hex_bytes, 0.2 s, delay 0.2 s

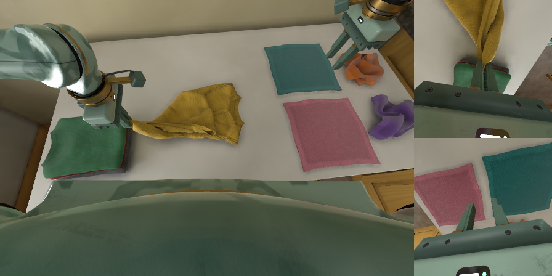R 368 333 373, 1 100 -1, -12 1 99, 34. L -220 377 195, -1 100 0, 10 1 -99, 5. Base. Head 0 69. Camera 1291, 0 93 36, 100 0 0

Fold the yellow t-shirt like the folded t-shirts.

800800800800800800B04800800800800800800FFF800800800800800
